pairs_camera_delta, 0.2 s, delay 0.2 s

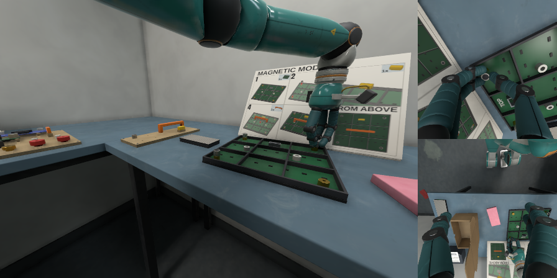R 232 -136 -47, 0 96 27, -84 -14 52, 126, tips 0 -75 146, 12 74 147, -12 74 147. L 292 6 381, 0 96 28, -89 13 -44, 4, tips 0 11 145, 12 -10 146, -12 -11 146. Base. Head 33 16. Camera 941, 0 -96 -27

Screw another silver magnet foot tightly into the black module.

R: position x=+0 y=+0 z=+0 | L: position x=+0 y=+0 z=+0 rotation rx=+0.0 ry=-4.8 rz=-1.3 grip=+5 thumb thumb_x=+0 thumb_y=+3 thumb_z=+0 index index_x=+0 index_y=-3 index_z=+0 middle middle_x=+0 middle_y=-3 middle_z=+0 | base forward=+0 left=+0 turn_left=+0.0 | head pan=-0.1 tilt=+0.0
